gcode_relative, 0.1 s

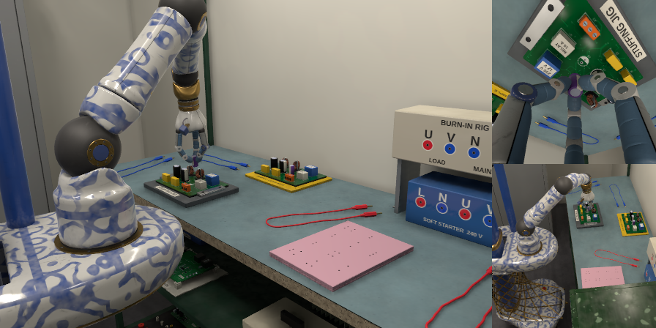R 430 360 113, 9 9 -99, -39 92 4, 11, tips 0 -12 146, 13 7 146, -12 7 146. Base. Camera -96 -794 444, 50 82 -27, 85 -53 -3

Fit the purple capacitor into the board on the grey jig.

G91 G1 X-1.5 Y3.8 Z-8.3 A-1.2 B1.4 C-0.1 S13.5
